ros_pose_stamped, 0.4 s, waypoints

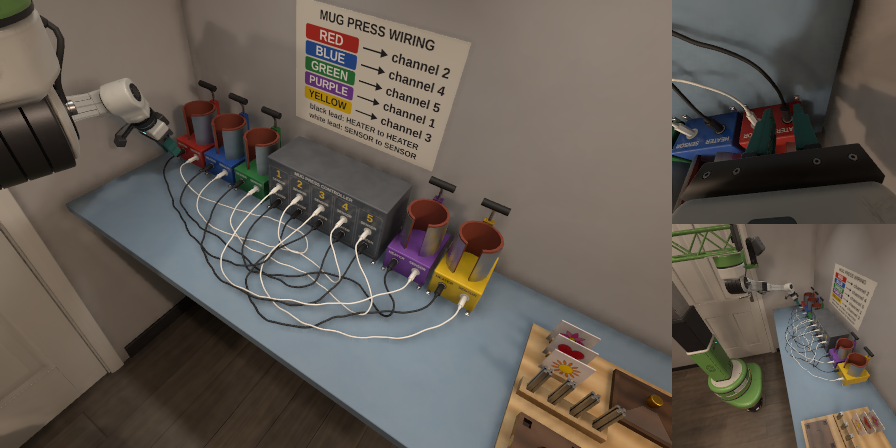R 808 487 67, 43 1 -90, 0 100 0, 27. Base. Camera 228 -443 736, 63 36 -69, 55 -83 8
pose: {position: {x: 0.8079, y: 0.4869, z: 0.0670}, orientation: {x: -0.001, y: 0.976, z: 0.002, w: 0.219}}
gripper: {position: 0.0267}
base: {forward: 0.0000, left: 0.0000, turn_left: 0.000}

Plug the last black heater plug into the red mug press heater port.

pose: {position: {x: 0.7549, y: 0.4369, z: 0.1231}, orientation: {x: 0.001, y: 0.976, z: 0.001, w: 0.217}}
gripper: {position: 0.0649}
